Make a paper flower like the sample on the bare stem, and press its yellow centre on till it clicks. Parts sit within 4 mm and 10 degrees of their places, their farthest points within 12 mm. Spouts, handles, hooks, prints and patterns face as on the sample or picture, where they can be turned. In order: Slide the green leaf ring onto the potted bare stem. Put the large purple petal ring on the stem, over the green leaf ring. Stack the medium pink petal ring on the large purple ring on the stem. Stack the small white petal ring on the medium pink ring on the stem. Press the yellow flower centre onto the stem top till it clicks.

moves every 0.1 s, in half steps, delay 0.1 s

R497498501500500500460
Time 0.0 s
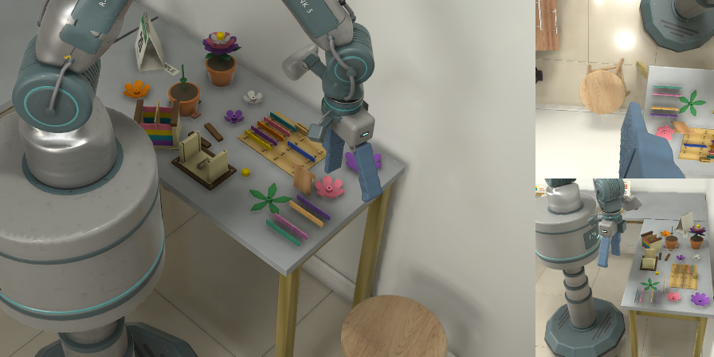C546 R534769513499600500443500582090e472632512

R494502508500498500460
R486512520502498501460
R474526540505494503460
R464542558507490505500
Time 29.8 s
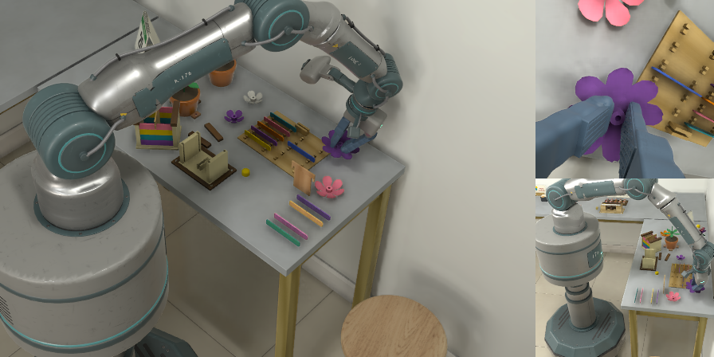C546 R543843611472595516418468547013e502715564

R402456540498488501500
R401458538500486500500
R401460541498486501500
R401462540498486501500
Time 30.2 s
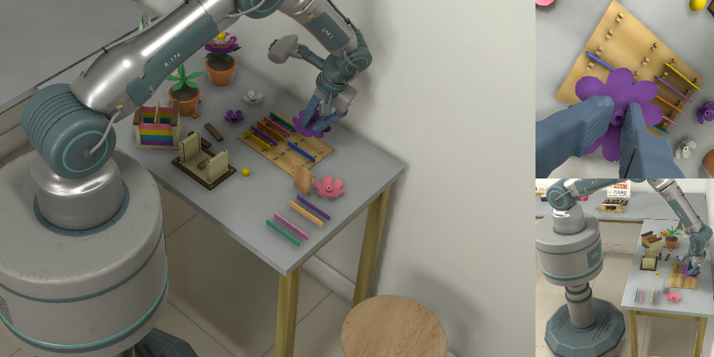C546 R526836618471595514415468541013e494705568

R403464541498486501500
R402464538500486500500
R401464540499486503500
R399464540499484503500
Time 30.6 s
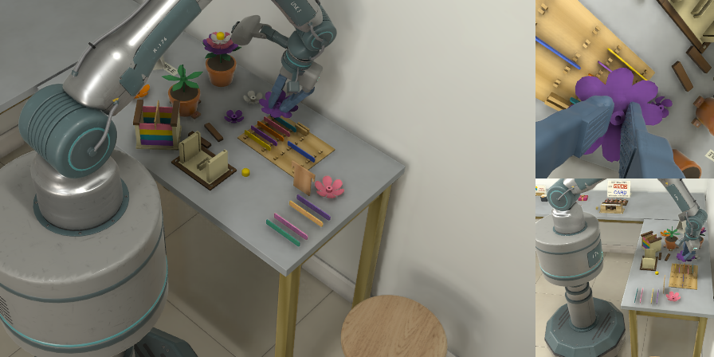C546 R504828627470595509410469532013e479694576

R402466540499486503500
R399468539500486500500
R399470540500486500500
R399470539501486502500
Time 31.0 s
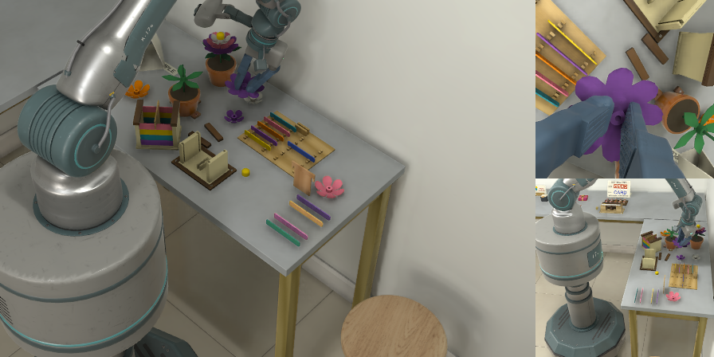C546 R484822635469595505408469523013e467688581

R402472539499488503500
R401474539501490502500
R405480538501492502500
R414486533501494502500
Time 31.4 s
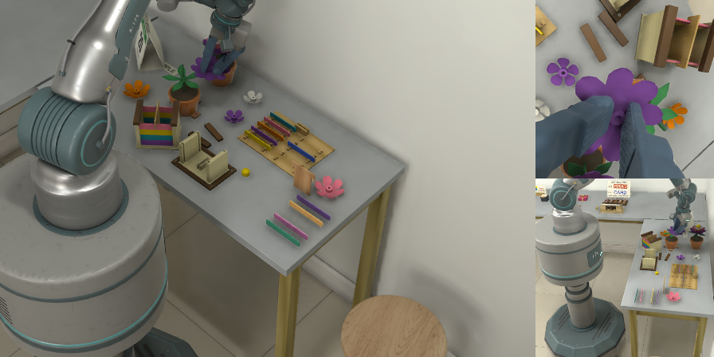C546 R464817643469595502406469515013e455685585

R438494525
R461502515
R483504505
R494500500
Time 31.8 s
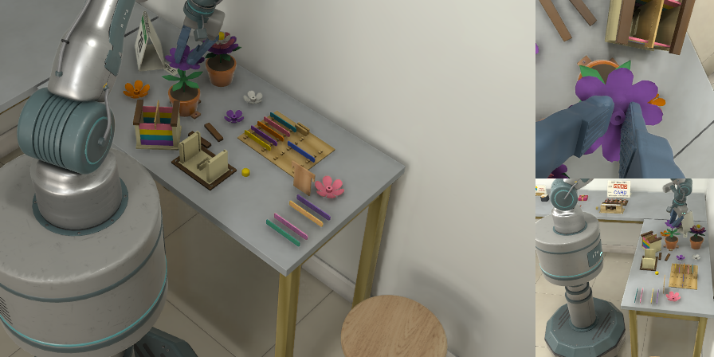C546 R453816648468595501406469513013e450685587

hold
hold
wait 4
R501498496
hold
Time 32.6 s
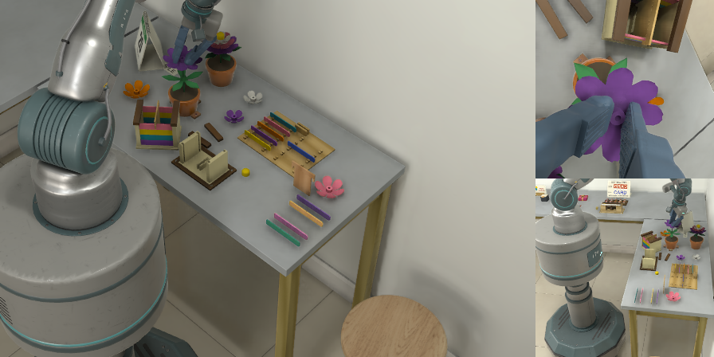C546 R452817648468595502406468513013e450685587

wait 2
R499498498
R498500499
R498504499
R499508496
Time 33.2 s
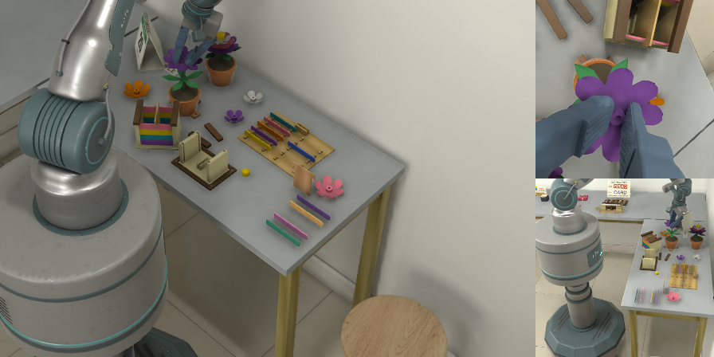C546 R452817648468595502406468513013e450685587

R499510496
R499510496
R499508498
R499508498
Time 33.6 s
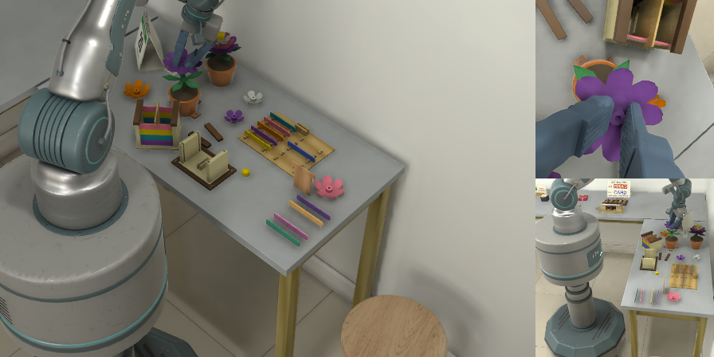C546 R452820648468595502406468513013e450687588

R499508498
R499510498
R499510498
R499510498501500498500
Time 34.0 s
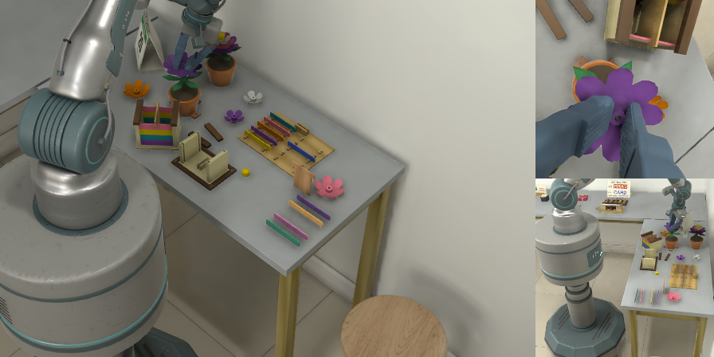C546 R452822648468595502406468513013e451688589

R499508498501500496500
R499508496498500494500
R501510498498500492500
R499510498500500492500
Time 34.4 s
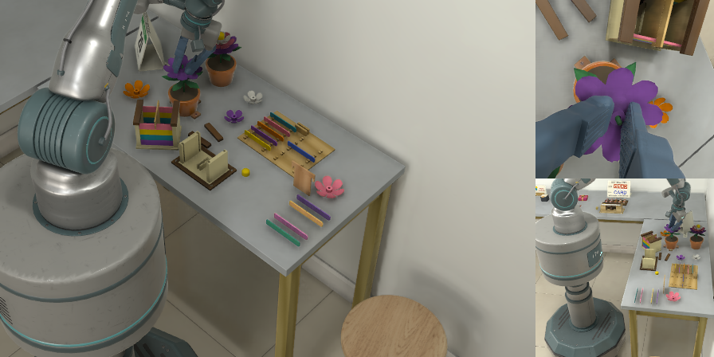C546 R452824648470595501406470514013e450689590

R499510498499500490500
R499508498499500490500
R500510498500500492500
R500510498
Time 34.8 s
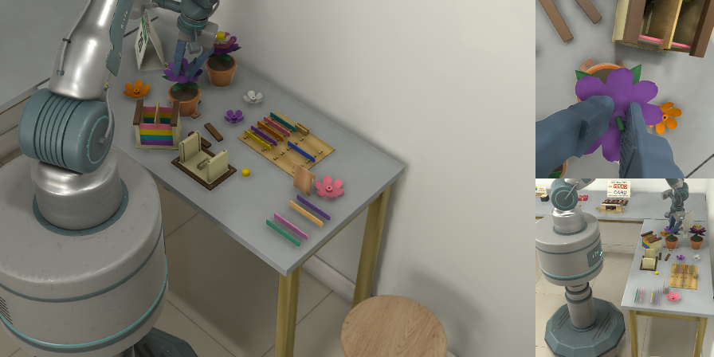C546 R452827648476597500404477514013e448690591

R500508498500500498500
R500498498500500500500
R500496498
hold
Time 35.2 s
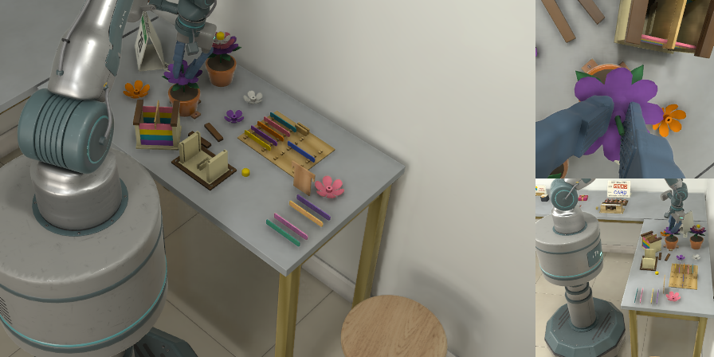C546 R452828648479598500403479514013e448690592

hold
hold
hold
R499496496500500500505
hold
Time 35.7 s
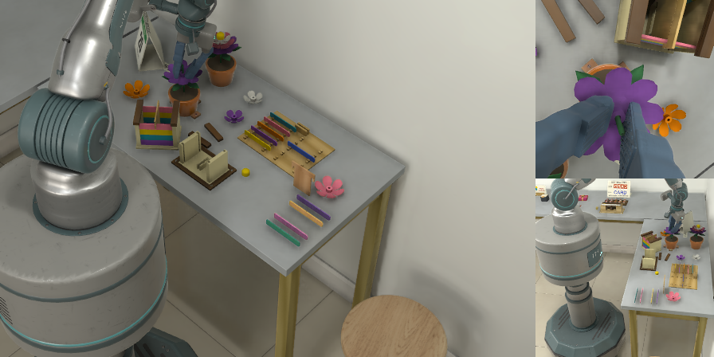C546 R452828648479598501403479514013e447690592

hold
hold
hold
hold
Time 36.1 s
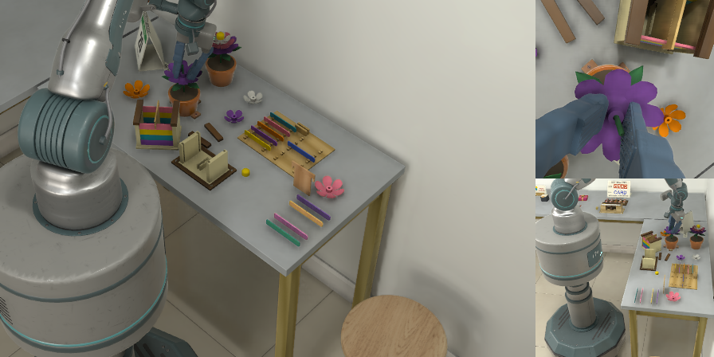C546 R452828648479598500403479514018e447690592

R500476498
R500456498
R501442498
R506446490500502500500
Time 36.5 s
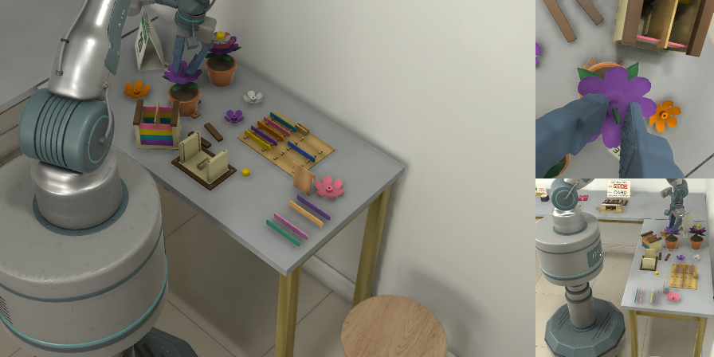C546 R452821648479598501403479514018e447685589

R529462477500506502500
R554482458500510502500
R576498441500516502500
R586504430501520502500
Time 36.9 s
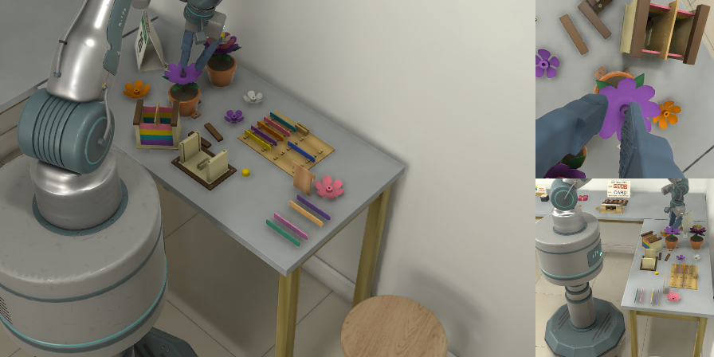C546 R462817641478597502405478520018e452681583

R592508425501522504500
R592512426501524504500
R592514428501526502500
R591516426501526502500
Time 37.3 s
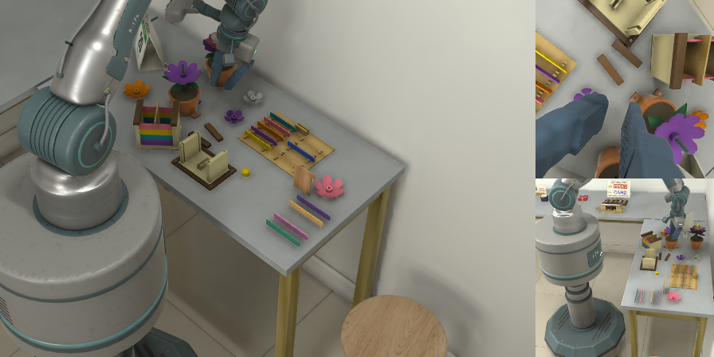C546 R478819629476597507409475533018e461680577

R591518427501526502500
R593520429503526501500
R591522428503526501500
R591522428501528502500
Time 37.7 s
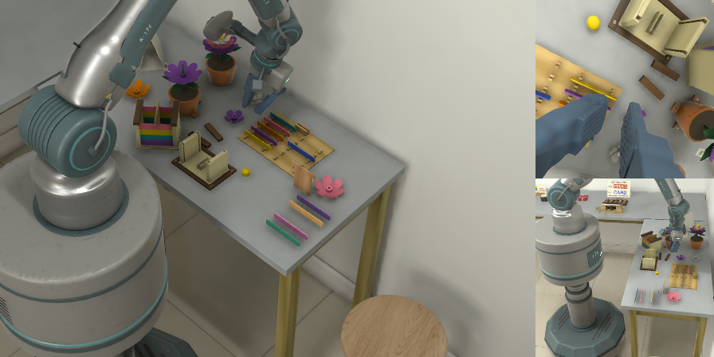C546 R497823615476596513417473549018e474682569

R590526430501528502500
R588530431501526501500
R589532431503524500500
R587534431503524500500
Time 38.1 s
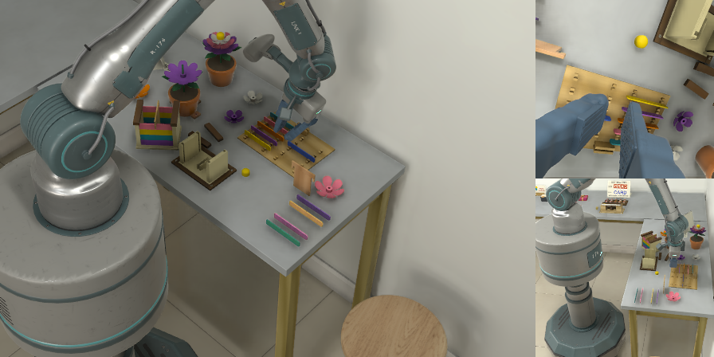C546 R515829601477595519429470563018e487686560

R587540432503522500500
R582548434502520501500
R571556442500516500500
R559560452501512498500
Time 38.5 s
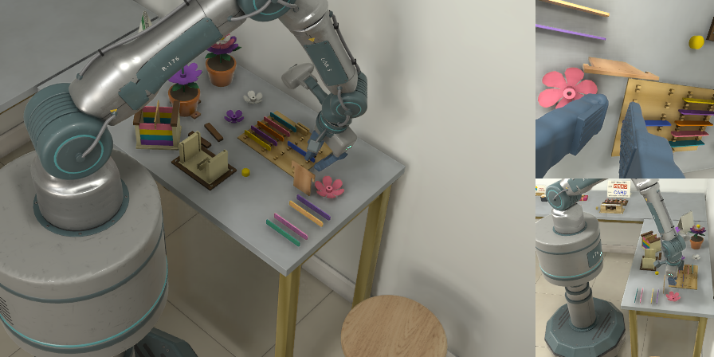C546 R533838587478595524439468573018e499695550

R539554470
R518542485
R504520497
R498506499
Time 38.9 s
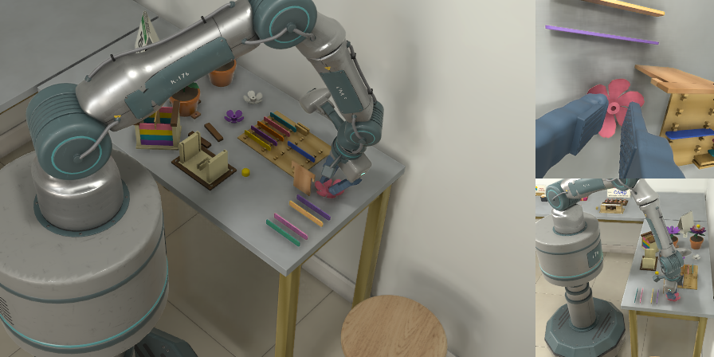C546 R540849582479595525442467575018e507706546

hold
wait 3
R496496502
hold
hold
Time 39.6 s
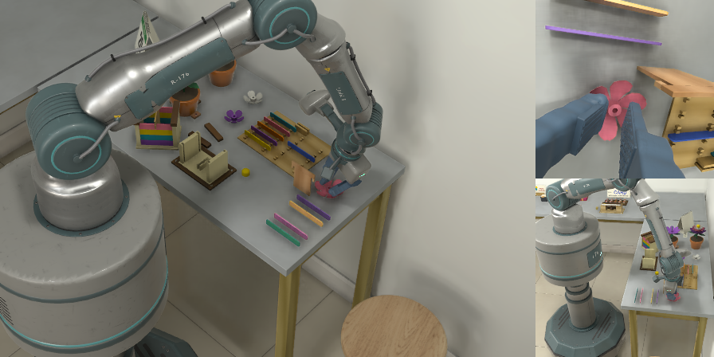C546 R540849582480595525442468575018e507706546

R497498501
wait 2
R498500503
R499504506
R499508506
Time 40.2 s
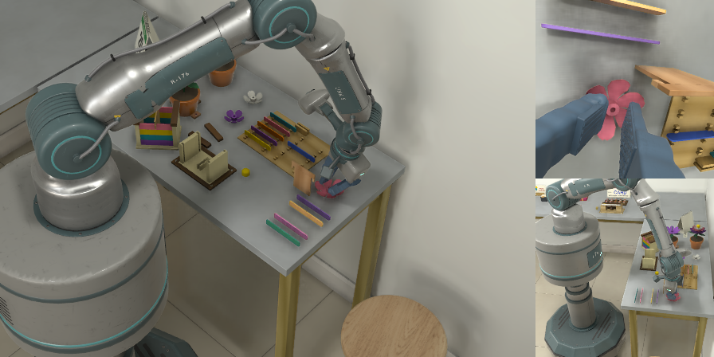C546 R539849583480595525442468575018e507707547

R498508503
R497512501
R497516501
R497516501
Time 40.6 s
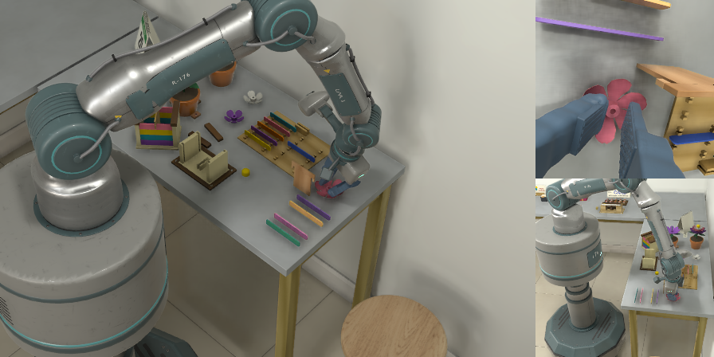C546 R539852583480595525442468575018e507709548

R498512499
R498508499
R498506499500502500497
R497508501
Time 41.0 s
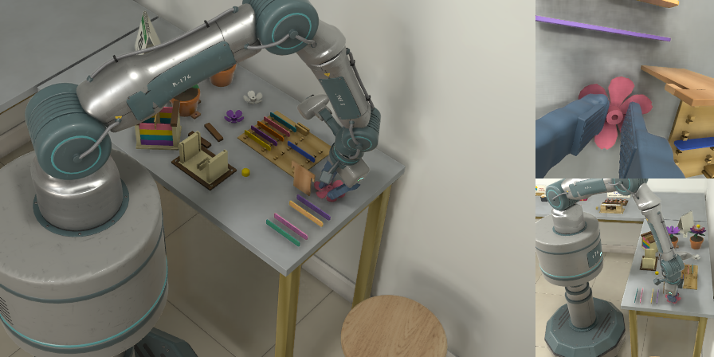C546 R540854583481595525442468575016e508710548

R496508500
hold
hold
hold
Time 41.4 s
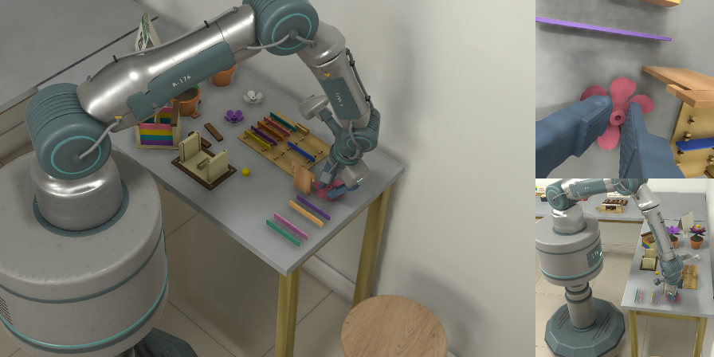C546 R540854583481595525442468575014e508710548

R496506500500500500497
hold
hold
hold
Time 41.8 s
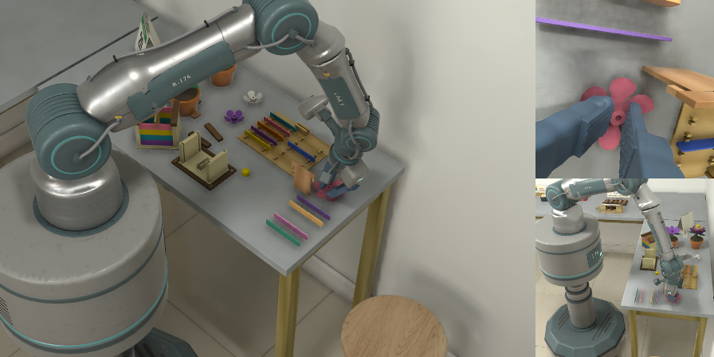C546 R540854583481595525442469575013e508710548

hold
hold
R495486502
R492464507502498501500
R479442525502492501500
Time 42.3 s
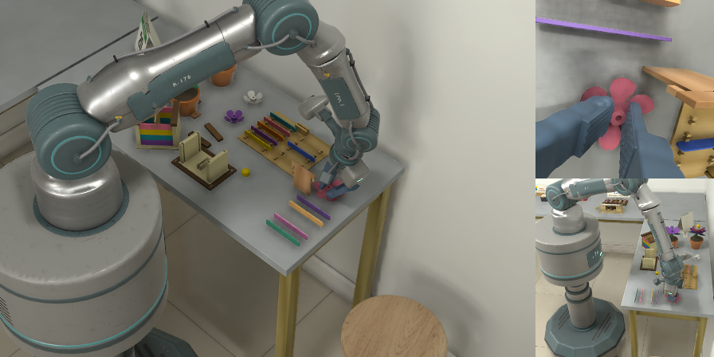C546 R539854583481595525442469575013e508710548

R463434546500488500500
R446436566499484502500
R435442575499482502500
R427450579501480503500
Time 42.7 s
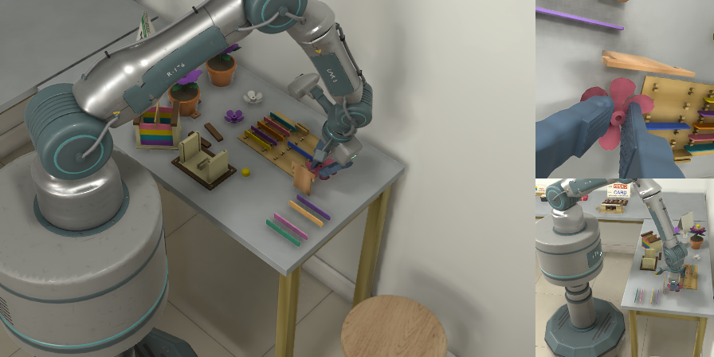C546 R531841593478595523436468570013e499698555

R423454578500480503500
R422456576500480503500
R418458575502478501500
R415462572502478501500
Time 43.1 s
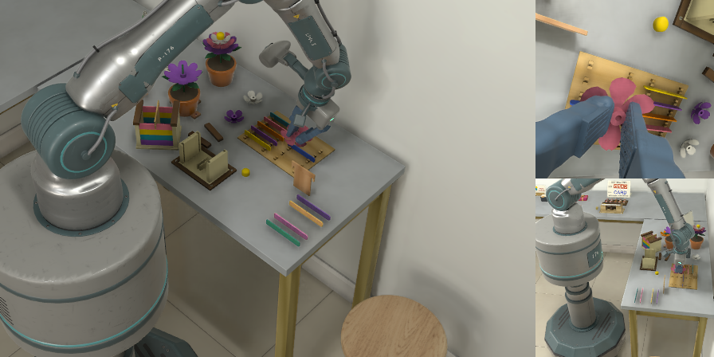C546 R518833607474595520428468562013e491693562

R414464570501478501500
R412466567500478503500
R409466566501476504500
R408468564501478504500
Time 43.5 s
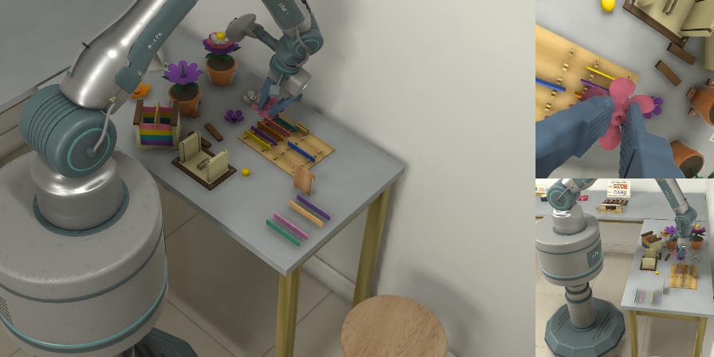C546 R501826621471594516420467550013e480689570

R406468562500478503500
R405470560501480502500
R401472558501480502500
R401476553501482502500
